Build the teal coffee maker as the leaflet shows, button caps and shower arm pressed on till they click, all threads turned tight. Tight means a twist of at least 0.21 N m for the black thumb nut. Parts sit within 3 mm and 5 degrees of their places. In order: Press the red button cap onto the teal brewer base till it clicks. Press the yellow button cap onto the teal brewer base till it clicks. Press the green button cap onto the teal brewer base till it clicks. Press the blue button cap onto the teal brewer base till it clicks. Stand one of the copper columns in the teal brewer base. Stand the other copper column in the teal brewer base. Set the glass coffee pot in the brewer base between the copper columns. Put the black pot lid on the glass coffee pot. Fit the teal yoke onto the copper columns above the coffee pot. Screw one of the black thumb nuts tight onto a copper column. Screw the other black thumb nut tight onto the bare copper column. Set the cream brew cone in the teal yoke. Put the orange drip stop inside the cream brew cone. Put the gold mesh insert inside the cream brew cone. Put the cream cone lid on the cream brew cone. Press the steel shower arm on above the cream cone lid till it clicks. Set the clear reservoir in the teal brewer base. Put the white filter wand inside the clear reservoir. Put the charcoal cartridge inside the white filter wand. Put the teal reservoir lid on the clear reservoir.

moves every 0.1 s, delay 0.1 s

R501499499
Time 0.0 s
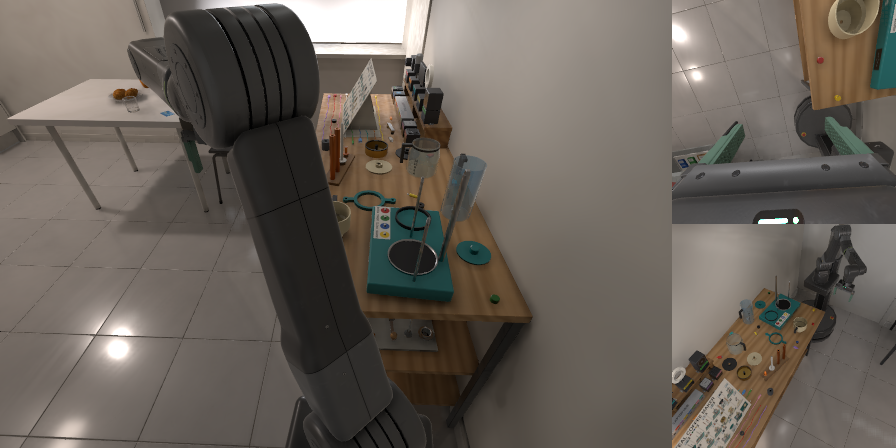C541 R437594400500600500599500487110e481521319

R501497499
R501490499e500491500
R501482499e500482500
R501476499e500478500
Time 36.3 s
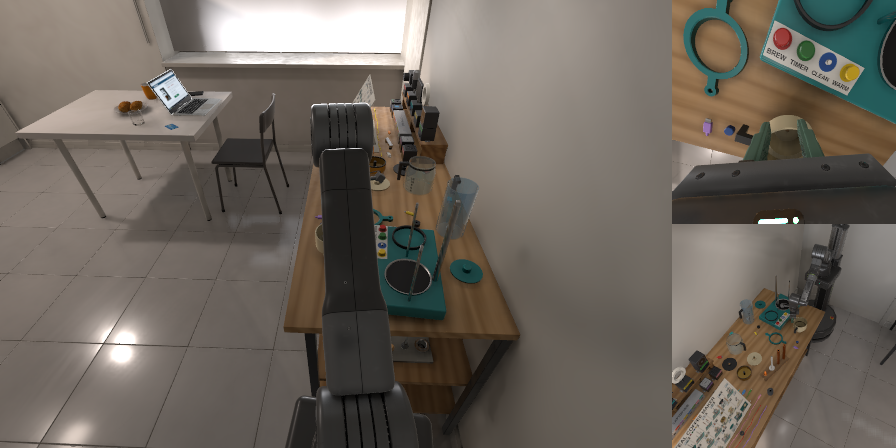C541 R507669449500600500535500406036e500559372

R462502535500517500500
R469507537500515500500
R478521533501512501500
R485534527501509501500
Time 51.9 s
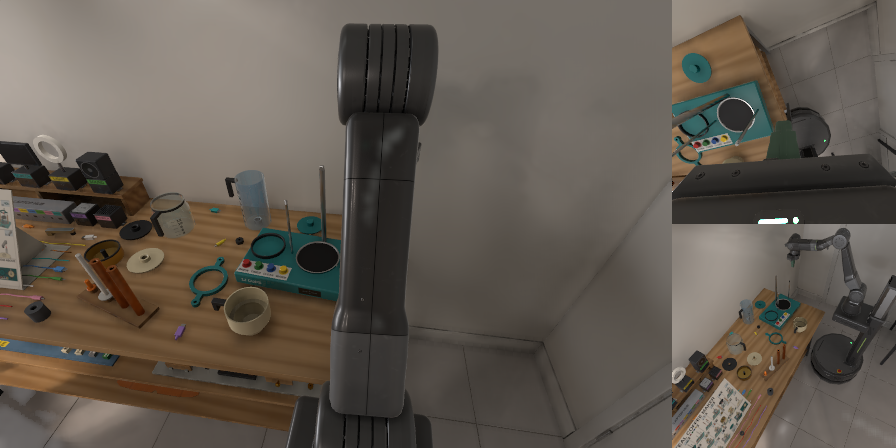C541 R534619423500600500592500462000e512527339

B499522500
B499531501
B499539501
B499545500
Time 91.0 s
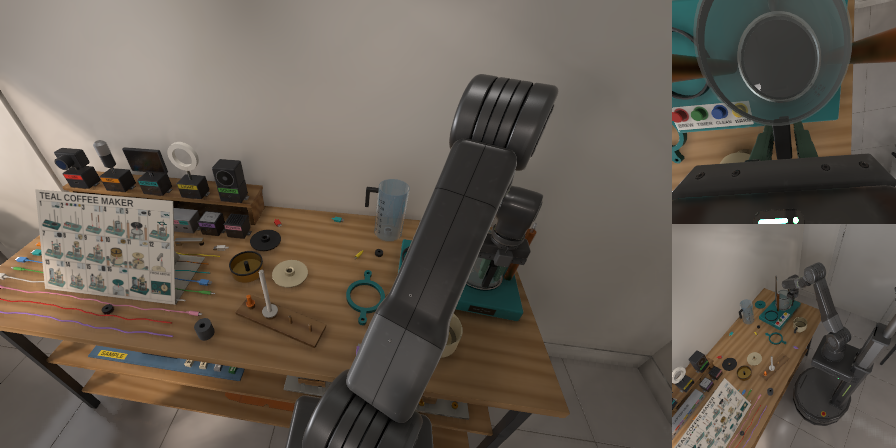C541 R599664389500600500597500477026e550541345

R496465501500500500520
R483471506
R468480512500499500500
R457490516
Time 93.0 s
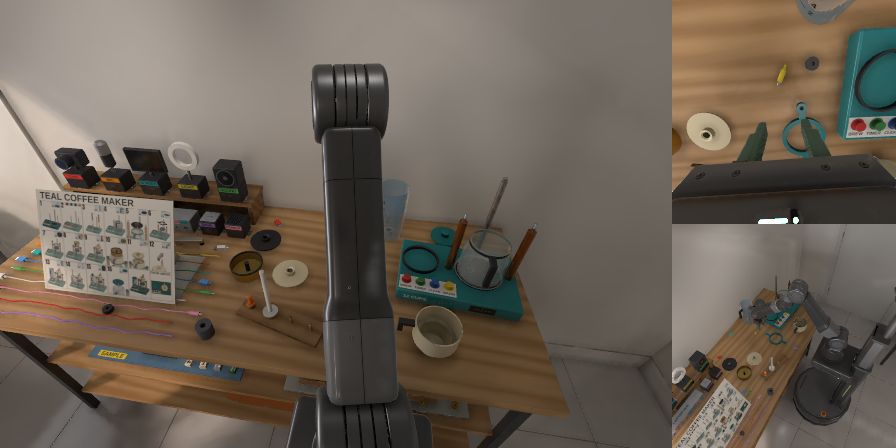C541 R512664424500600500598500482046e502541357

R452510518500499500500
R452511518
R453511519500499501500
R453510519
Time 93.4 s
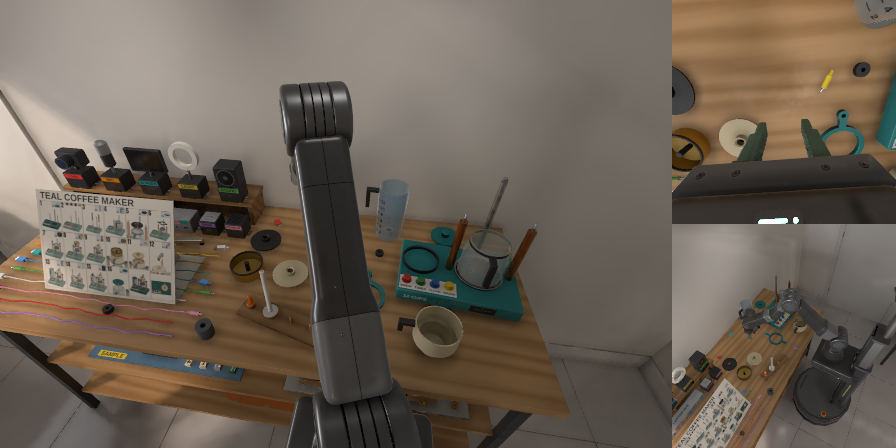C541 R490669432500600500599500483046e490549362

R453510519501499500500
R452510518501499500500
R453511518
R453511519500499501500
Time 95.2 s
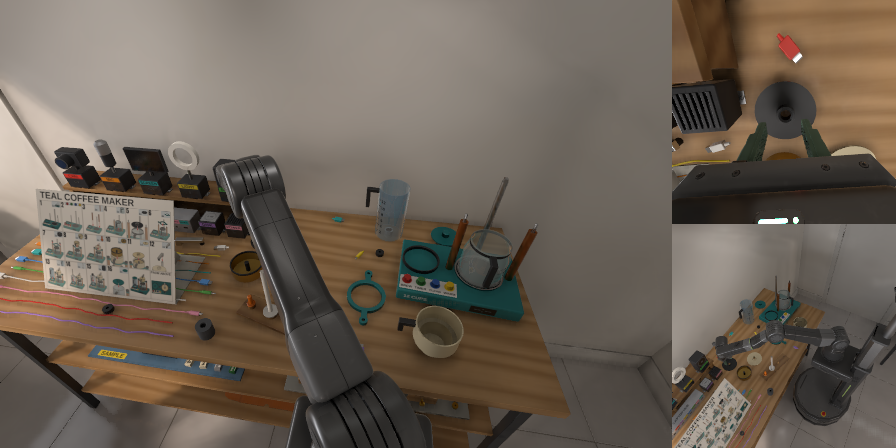C541 R436682453500600500599500487046e461584372

hold
hold
R501512500
R501524500
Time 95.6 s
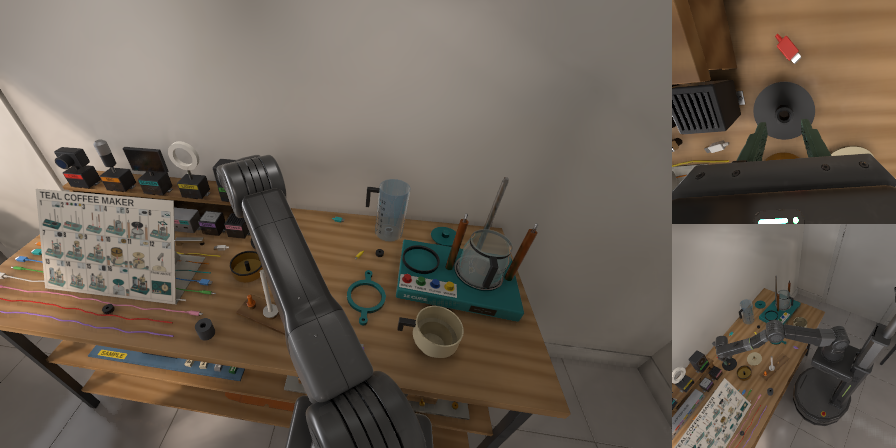C541 R436682453500600500599500487046e461584372

R501526500
R501518499
R501510499
hold
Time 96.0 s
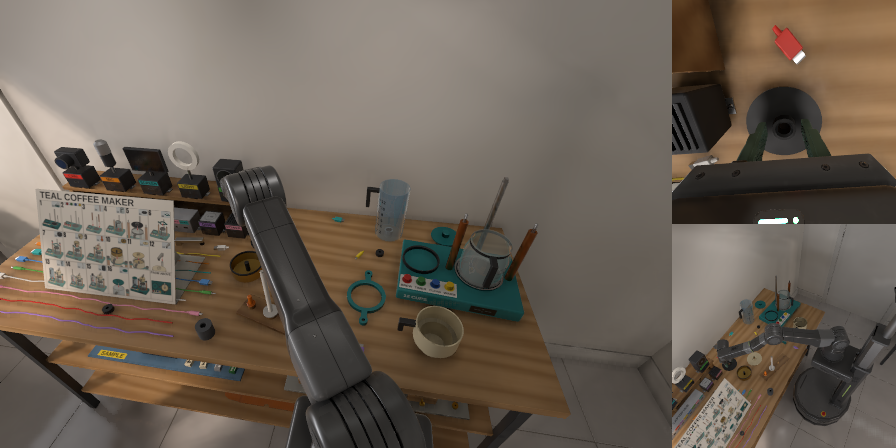C541 R436693453500600500599500487046e460591374

hold
R501499498500500500460
R501499498500500500460
R501498499500500500460
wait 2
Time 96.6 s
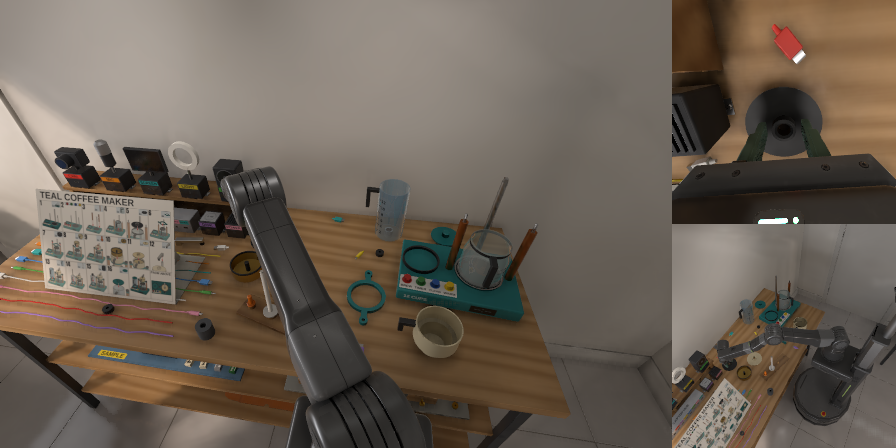C541 R436693454500600500599500487032e460592374

R500499499500500500469
hold
hold
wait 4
R501496499
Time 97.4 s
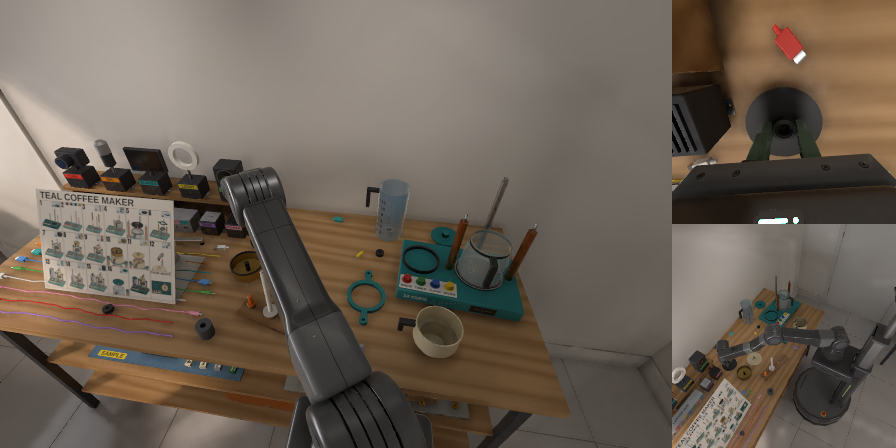C541 R436693454500600500599500487031e460592374

R501489499
R501474499
R503460498
R511452496
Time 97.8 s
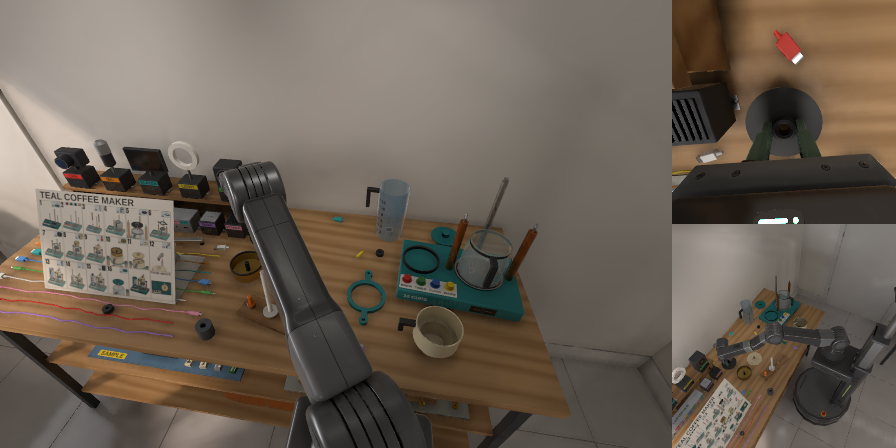C541 R436685453500600500599500487031e461588373

R522453493
R535462489500501500500
R546473486
R550479485
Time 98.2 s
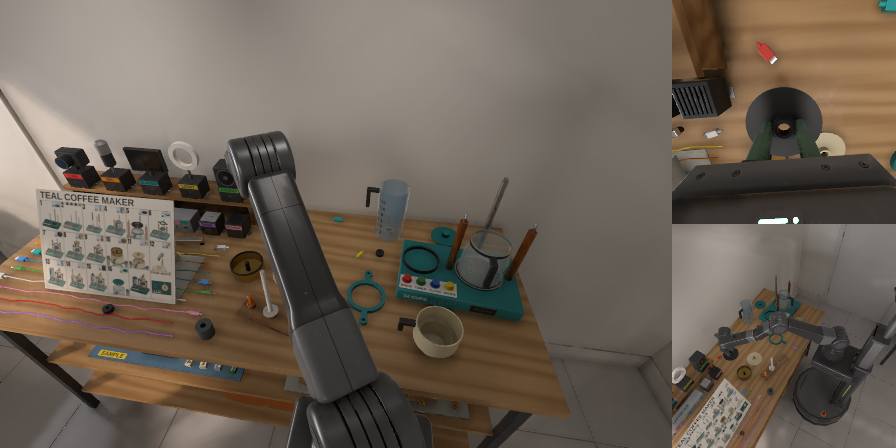C541 R448668450500600500599500486031e467571369

R550481485499501500500
R550481484
R551481485500501500500
R551481485
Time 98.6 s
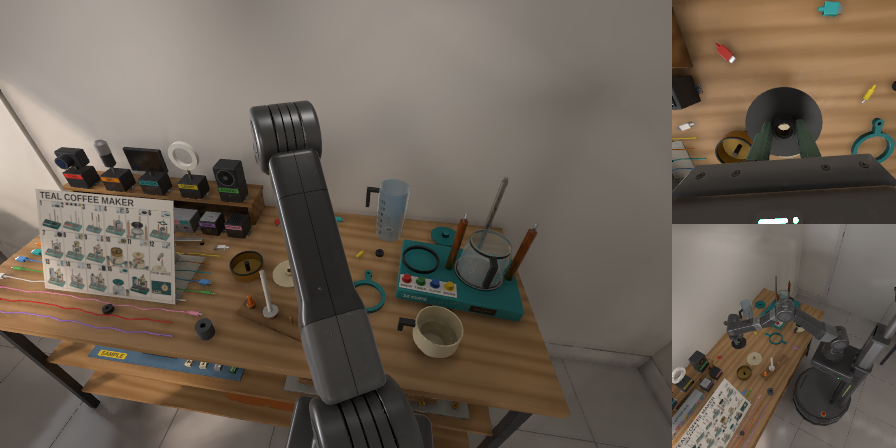C541 R473658444500600500599500485031e483553364

R550481484
R550481484500501499500
R551481485
R550481485500501500500
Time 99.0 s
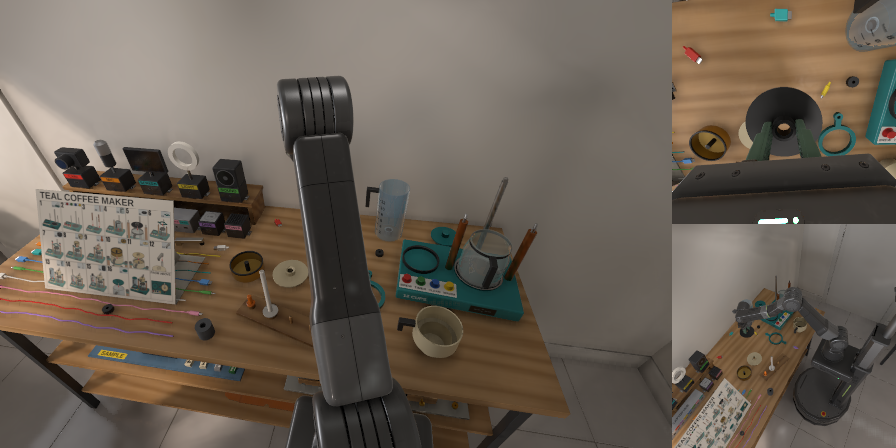C541 R492652438500600500599500484031e491545360

R550481485
R550481485
R550481485500501499500
R550482484
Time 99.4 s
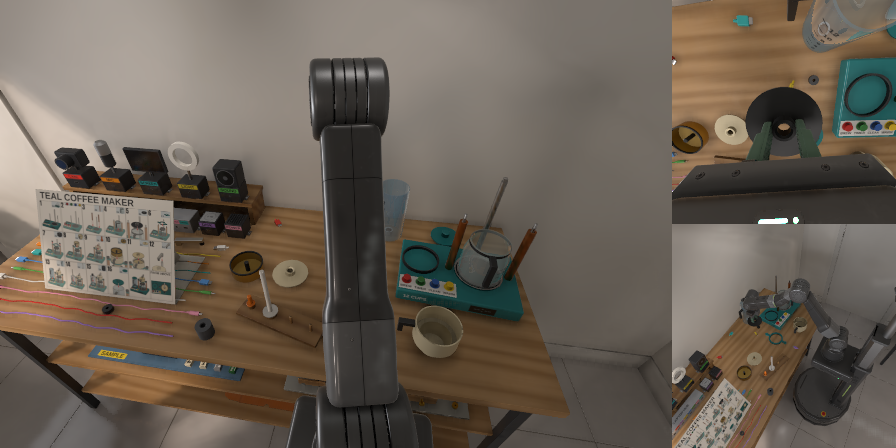C541 R515643433500600500599500483031e503538354

R550482484499501500500
R550481485
R550481485500501500500
R550481485
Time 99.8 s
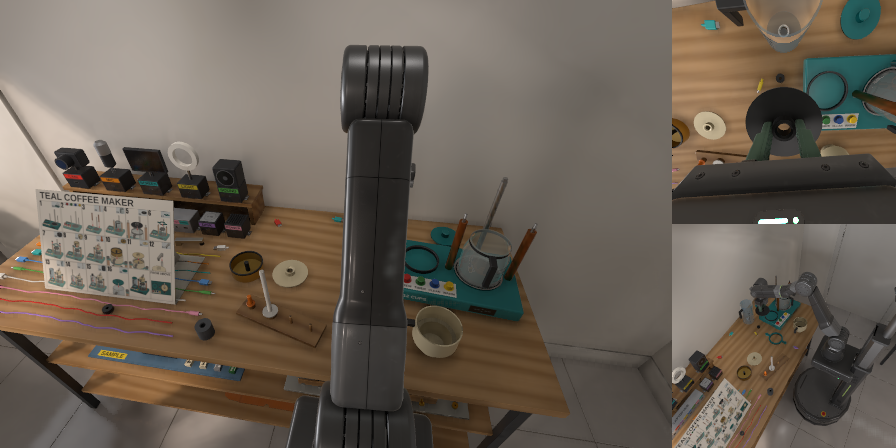C541 R540634426499600500598501481031e516533347

R550482485500501499500
R550482485
R549482484
R550485484500501500500
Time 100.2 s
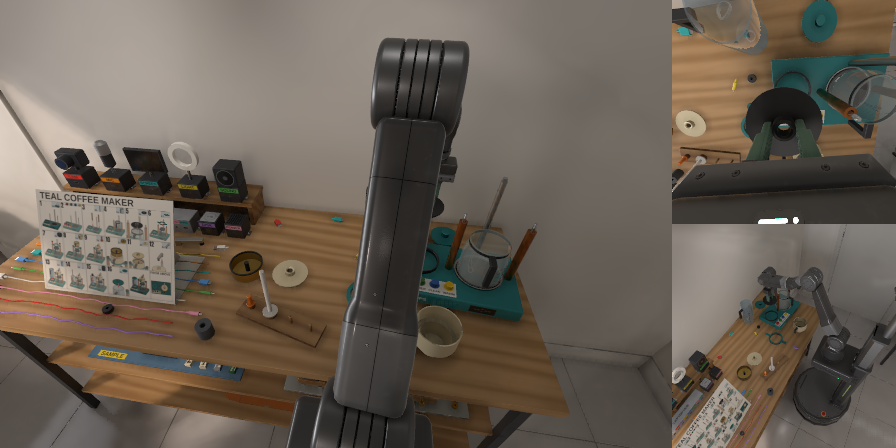C541 R559628420500600500598500481031e523531344

R551489485
R551495485500501499500
R551498484500501499500
R551499484
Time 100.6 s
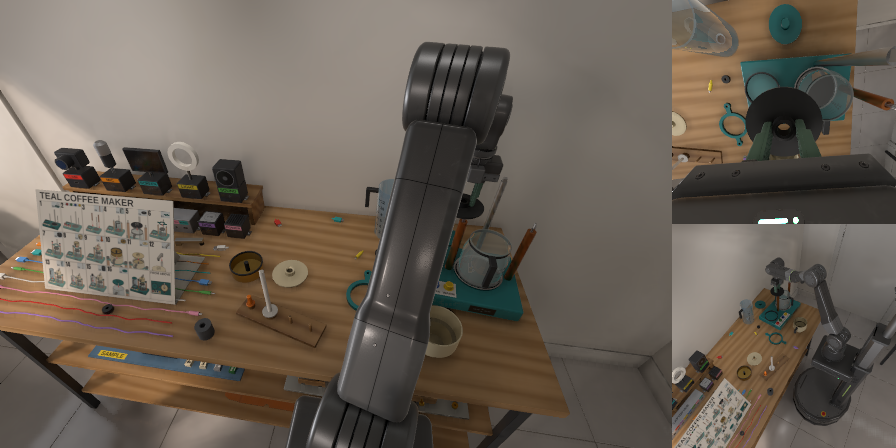C541 R582624414500600500598500479031e533532342

R549499485500501500500
R539499488
R527499491
R513499495
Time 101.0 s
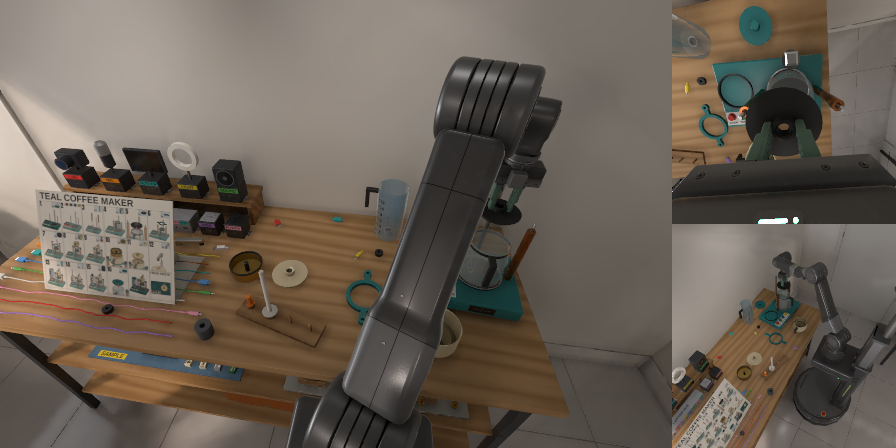C541 R603624409499600500598501478031e544537343

R503499498
hold
R498499499
hold
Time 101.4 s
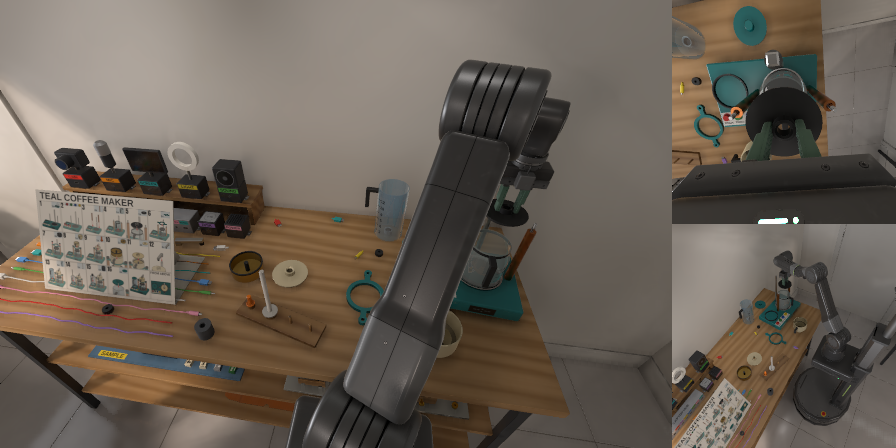C541 R604624408500600500598500478031e545537343

hold
R497499499
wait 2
R498498500
hold
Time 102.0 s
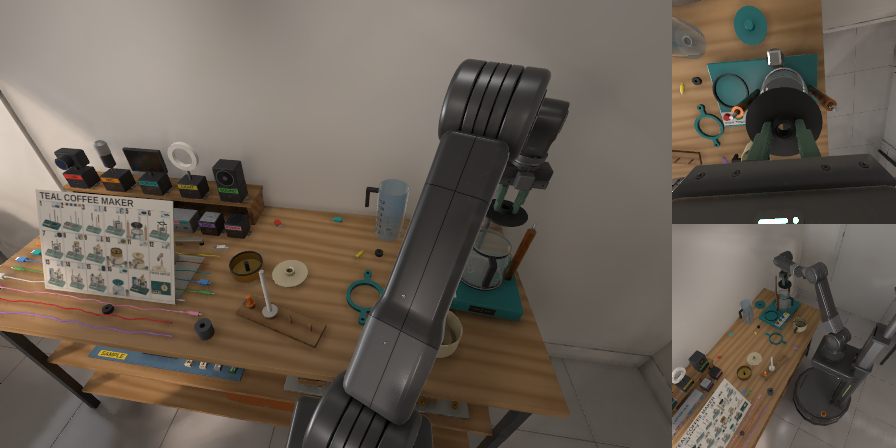C541 R604624408500600500598500478031e545537342

R498499499
R499505499
R500519501
R500533503500501500500
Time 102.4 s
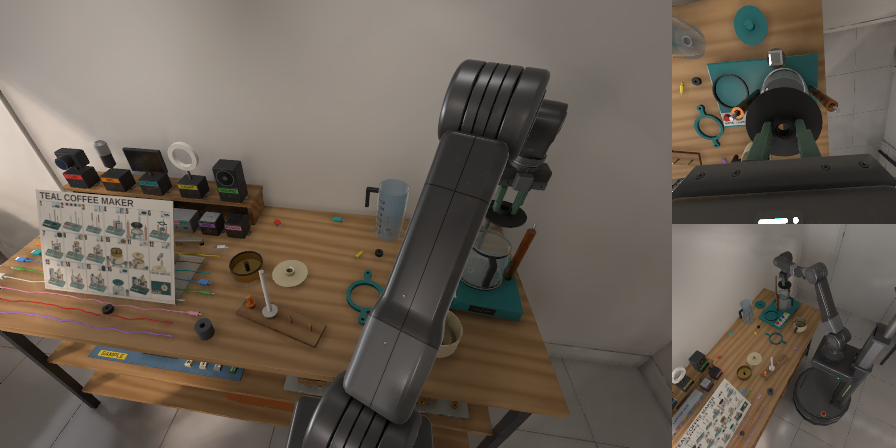C541 R604626409500600500598500478031e545537343

R500543503
R499543501
R499533500
R499522499
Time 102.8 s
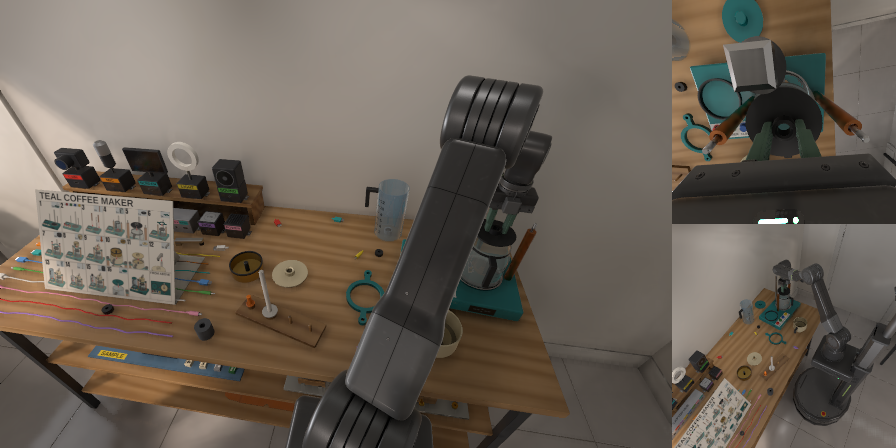C541 R604645410500600500597500477031e548543348

R499515499
R499510498
R499504499
hold
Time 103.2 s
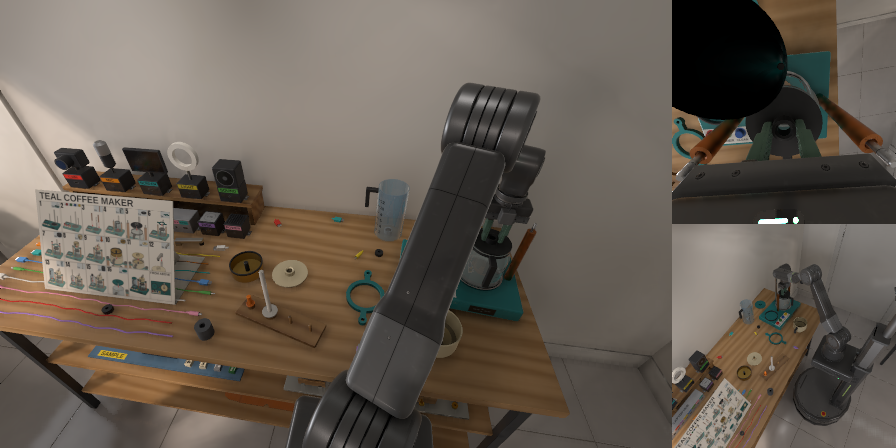C541 R604651410500600500597500477031e549546350

hold
R499500499500500500511
hold
hold
hold
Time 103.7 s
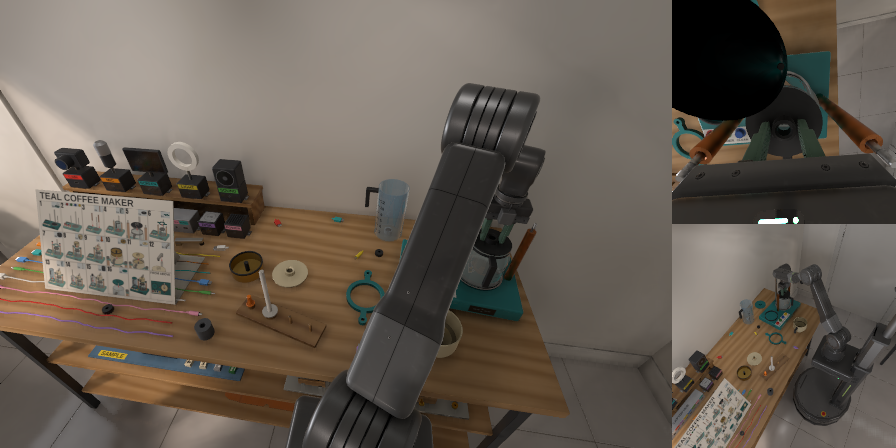C541 R604651410500600500597500477042e550546351

hold
hold
R498491499
R496484498500500499484
R484481490
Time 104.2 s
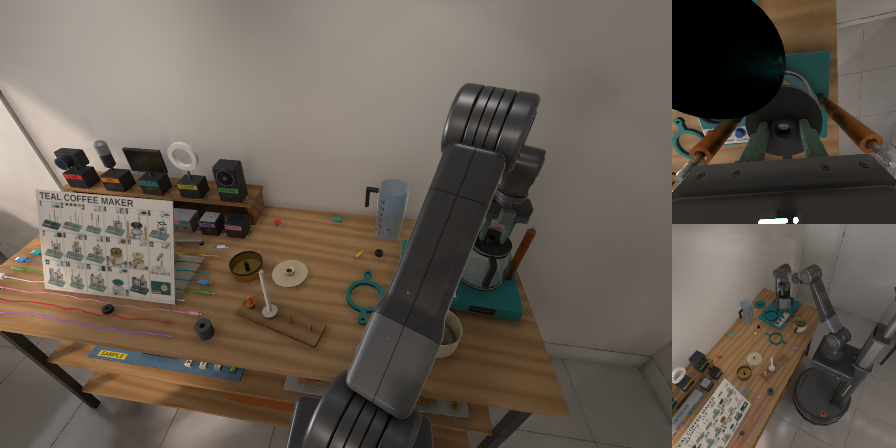C541 R604650410500600500597500477042e549545350

R470483482500499500500
R459489477
R453499476500499500500
R452510478
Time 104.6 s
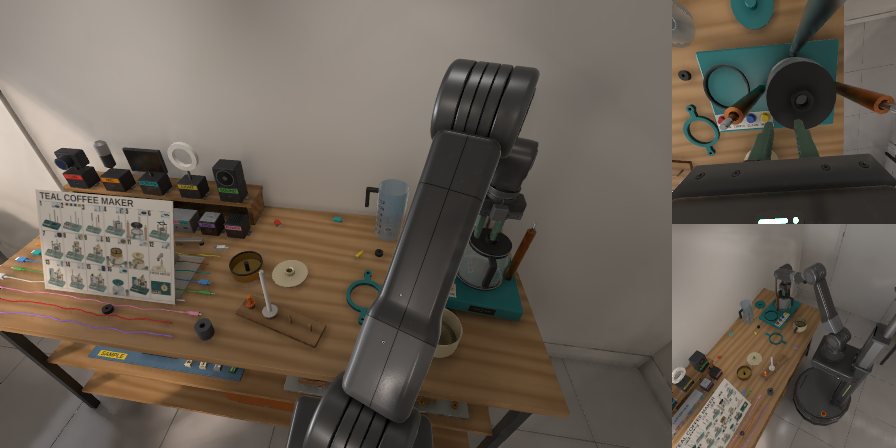C541 R593643403500600500598500478026e541535343

R452518482499499501500
R453523485499498501500
R453525487
R452525489500499500500
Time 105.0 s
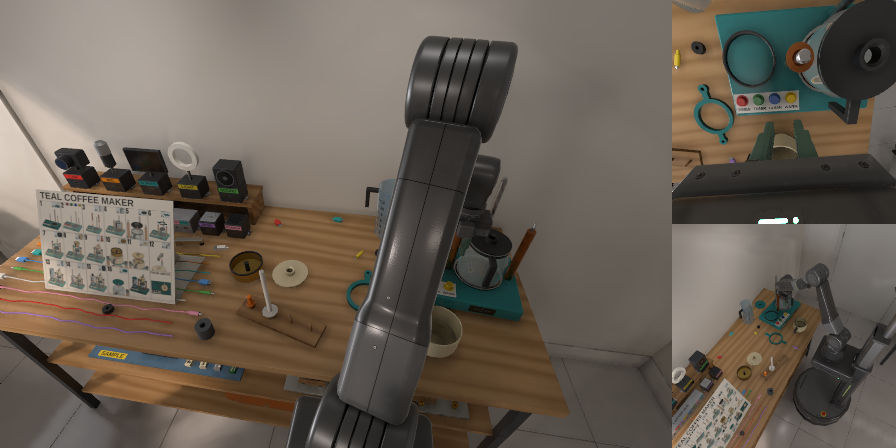C541 R572651395500600499598500480026e532530339

R452524492
R452525495500499501500
R452525497500498501500
R452524499
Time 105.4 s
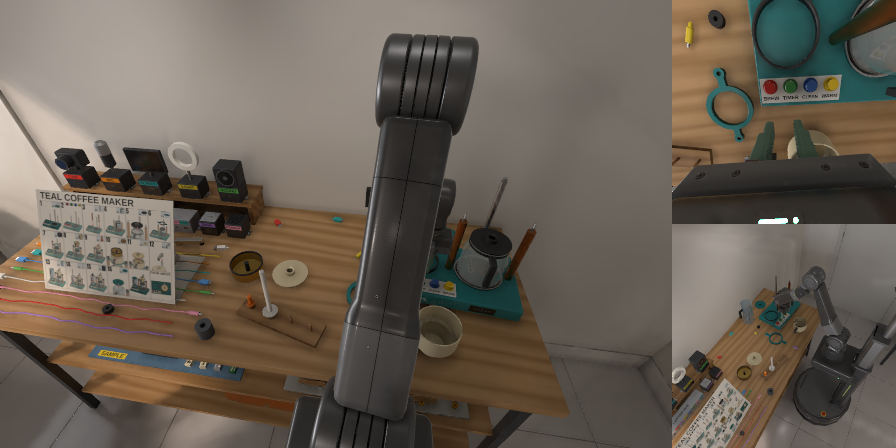C541 R551662391500600499598500482026e523530343

R451524502501499500500
R452525505
R452524507500499501500
R453523509
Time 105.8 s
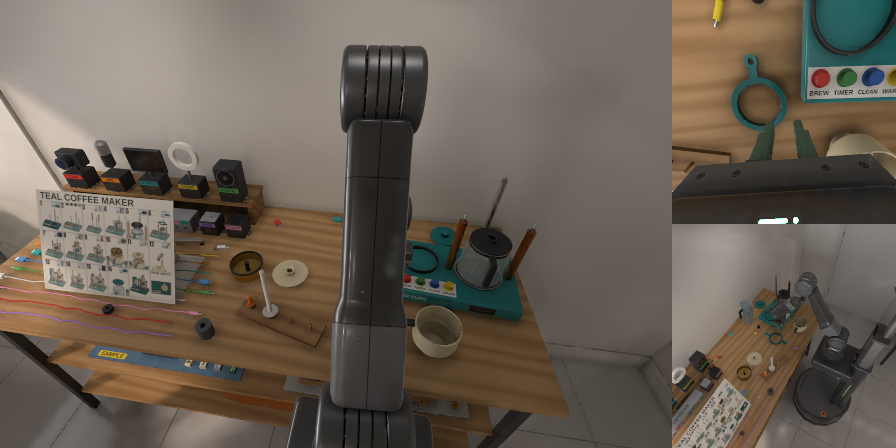C541 R530674392501600500599499483026e512534350

R456522511500499500500
R465518509
R475512506501499501500
R488505502
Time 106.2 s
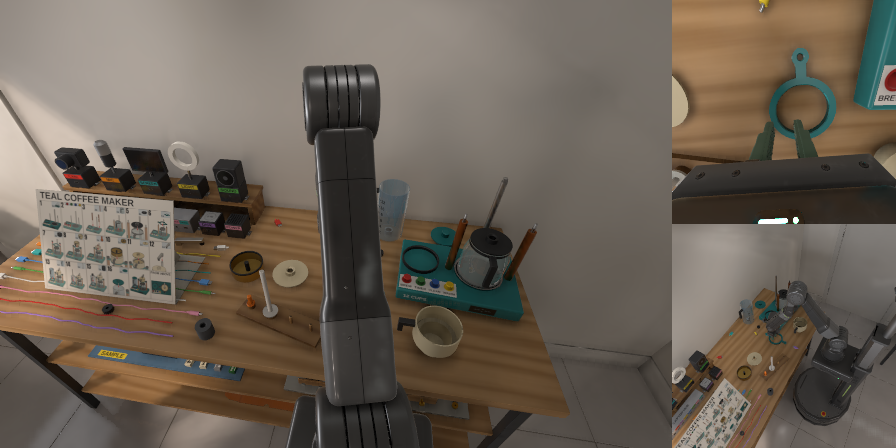C541 R511683396501600499599499485026e499541357

R497501500
hold
hold
hold
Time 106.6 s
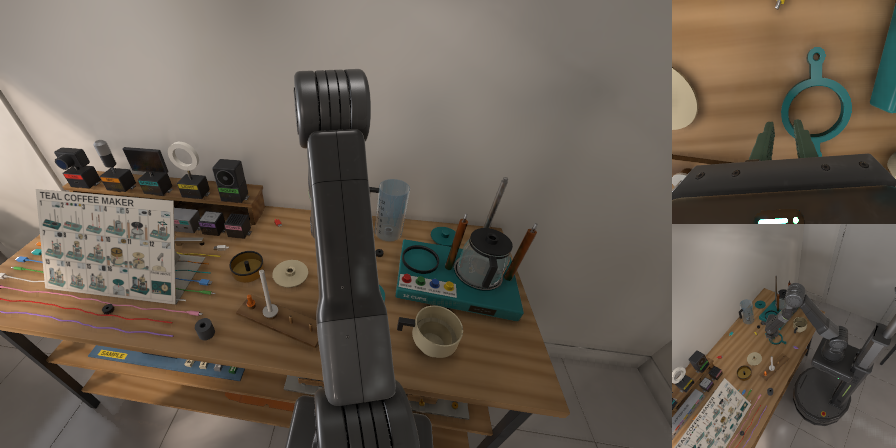C541 R508685397500600500599500485026e497543358

hold
R501499499
R502499499
hold
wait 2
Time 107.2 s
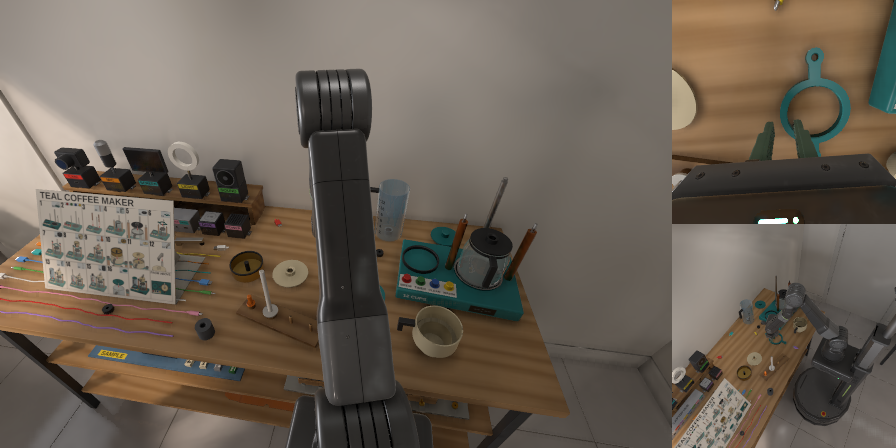C541 R508685397500600500599500485026e498543358

R500512500
R500524500
R500525500500500499500
R500519499
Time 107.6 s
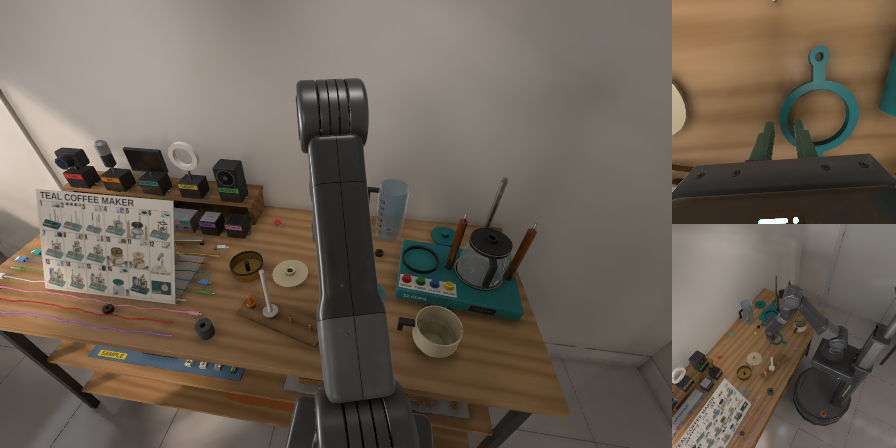C541 R508692397500600500599500485026e497547362

R500510498
hold
hold
R501499499500500500474
hold
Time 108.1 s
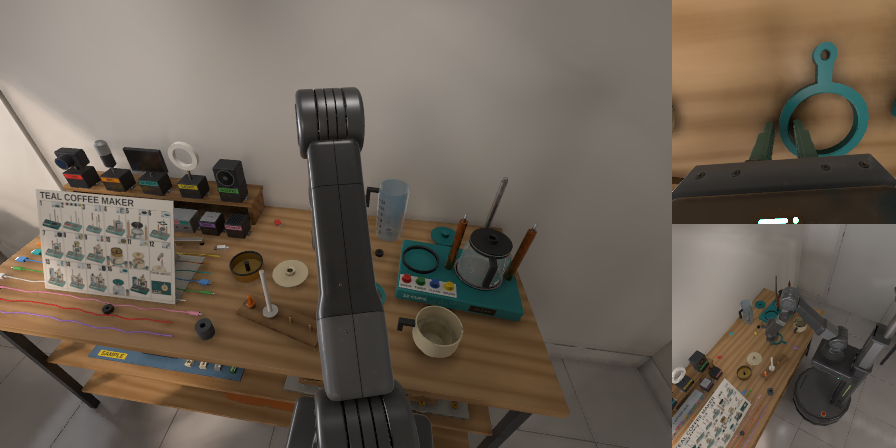C541 R508696397501600500599499485026e496551365

hold
R500499499
hold
hold
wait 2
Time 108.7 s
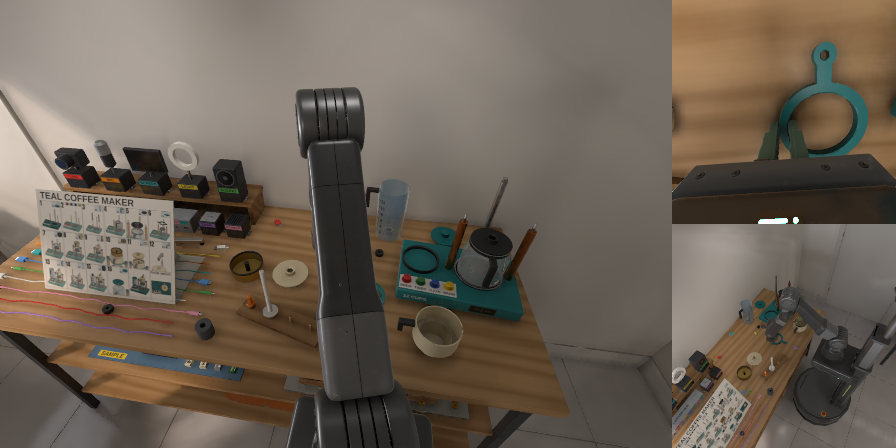C541 R508696397500600500599499485012e496551365

R500495499
R501489499
R503475497500498500500
R508462495500496500500
R516456491500493500500
